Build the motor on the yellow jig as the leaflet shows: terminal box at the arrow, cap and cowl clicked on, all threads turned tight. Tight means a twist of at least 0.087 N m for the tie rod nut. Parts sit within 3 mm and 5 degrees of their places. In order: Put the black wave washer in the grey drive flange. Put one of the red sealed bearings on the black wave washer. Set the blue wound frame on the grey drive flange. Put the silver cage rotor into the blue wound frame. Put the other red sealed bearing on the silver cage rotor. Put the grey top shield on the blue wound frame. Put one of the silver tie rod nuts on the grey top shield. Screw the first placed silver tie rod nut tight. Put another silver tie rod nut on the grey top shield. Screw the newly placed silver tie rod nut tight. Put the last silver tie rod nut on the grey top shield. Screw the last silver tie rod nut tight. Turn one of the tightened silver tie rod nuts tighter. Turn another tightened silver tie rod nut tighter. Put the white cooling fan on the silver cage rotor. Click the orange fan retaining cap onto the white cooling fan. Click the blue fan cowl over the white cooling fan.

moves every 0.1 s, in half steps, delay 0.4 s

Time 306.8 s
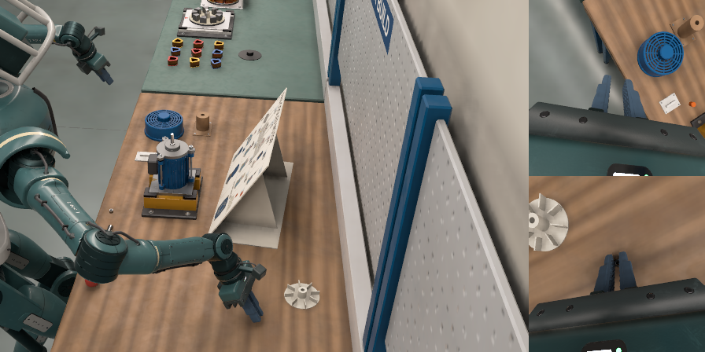C535 R515805538549586488474501403009e436727500 L392763746534586537574500432020e298723730

R469436556500474500500
R460434572500474500500
R456436580500476500500
R453438584500480500500
R451440585500482502500
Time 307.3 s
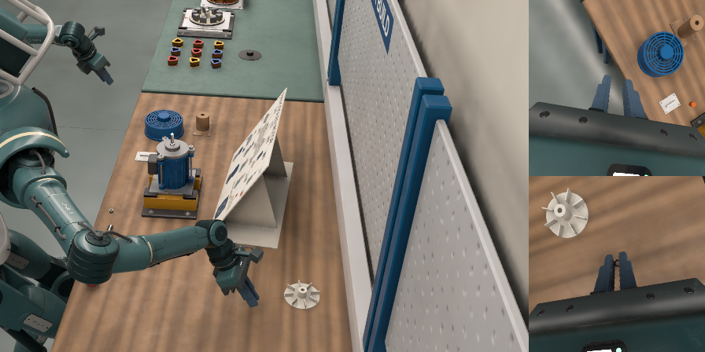C535 R511793546550586496489501401009e432725497 L392763746534586537574500432020e298723730

R451442585500482502500
R451446585500482500500e529490524 Le500502500
R451448587500482500500
R449448587500484500500
R447450587500484502500
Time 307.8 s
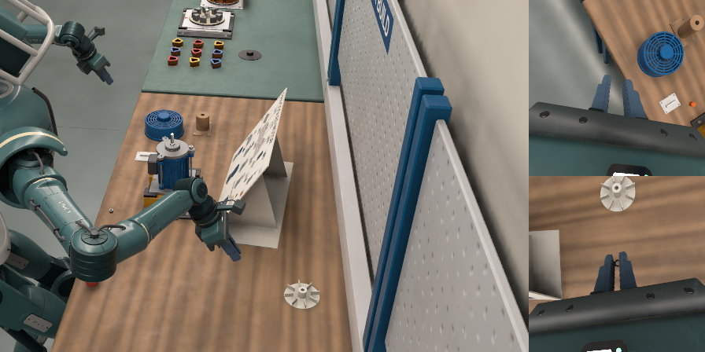C535 R500778565551586504507501400009e433724498 L392763746534586537574500432020e299723730

R449450589502484500500
R449452589502484500500
R447456591500484500500e550474569
R447456591500484500500e548468577
R447458591500484500500e544466581
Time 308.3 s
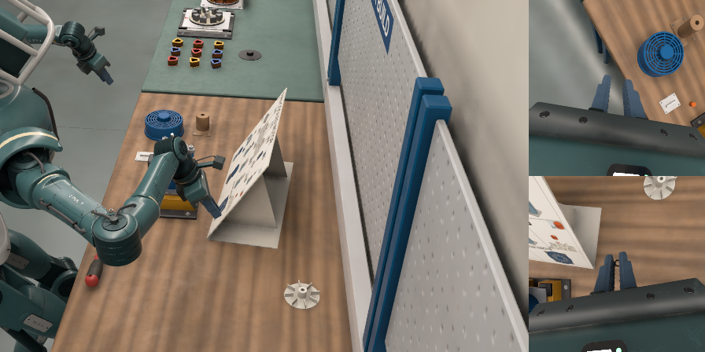C535 R486764588549586512522501402009e443721506 L392763746534586537574500432020e299724730

R447462591500484502500
R445464593500482502500
R445466595500482500500
R445470595502482500500
R443474595502480500500
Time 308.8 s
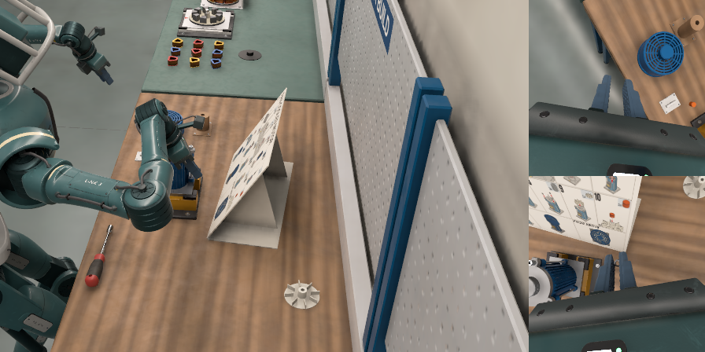C535 R472752611547586518536500407009e456715525 L392763746534586537574500432020e299724730

R443482597500478500500e505472598
R442490599500478500500
R443504595502476500500
R447518587502472500500
R458538570502472500500 L500500500
